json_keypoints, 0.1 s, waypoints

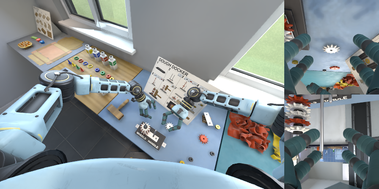R 304 -128 149, -58 57 -58, -70 -71 0, 31, tips 18 -24 131, 19 24 131, -19 24 131, -19 -24 131. L 404 -32 98, -19 -44 -88, 92 -39 -1, 57, tips 19 37 131, 19 -37 131, -19 -36 131, -19 37 131. Base. Camera 127 2 704, 56 4 -83, 6 -100 0
{"right": {"points": [373.8, -195.9, 218.8, 322.0, -109.3, 149.1, 286.3, -145.8, 148.9], "thumb": [18.3, -23.7, 130.8], "index": [18.6, 23.6, 131.3], "middle": [-18.6, 23.7, 130.8], "ring": [-18.6, -24.1, 130.7]}, "left": {"points": [427.2, 20.5, 203.1, 439.9, -47.4, 97.6, 368.6, -17.3, 98.1], "thumb": [18.5, 36.9, 130.9], "index": [18.6, -36.7, 131.3], "middle": [-18.6, -36.5, 130.8], "ring": [-18.6, 36.9, 130.9]}, "base": [0.0, 0.0, 0.000]}

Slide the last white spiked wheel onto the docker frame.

{"right": {"points": [293.6, -314.8, 193.5, 286.3, -218.9, 117.3, 238.2, -236.2, 117.3], "index": [18.6, 24.4, 130.9], "middle": [-18.6, 23.6, 130.8], "ring": [-18.6, -24.2, 130.7]}, "left": {"points": [383.3, -68.7, 170.4, 403.8, -141.5, 69.6, 329.6, -121.4, 69.3], "thumb": [18.5, 36.8, 130.9], "index": [18.6, -37.1, 130.9], "middle": [-18.6, -36.9, 130.9], "ring": [-18.6, 37.6, 130.8]}, "base": [0.0, 0.2, 0.000]}
